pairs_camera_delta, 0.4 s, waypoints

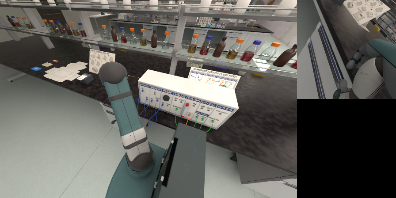R -240 140 874, -13 55 83, -37 -80 47, 16, tips 17 25 107, 17 68 108, 6 44 74. Base. Head -66 46. Camera 1559, 0 -70 -72

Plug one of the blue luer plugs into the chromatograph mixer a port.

position x=+37 y=+67 z=+46 rotation rx=+13.6 ry=+1.9 rz=-22.6 grip=+1 thumb thumb_x=+0 thumb_y=+0 thumb_z=+0 index index_x=+0 index_y=+0 index_z=+0 middle middle_x=+0 middle_y=+0 middle_z=+0 | head pan=+0.2 tilt=+0.0
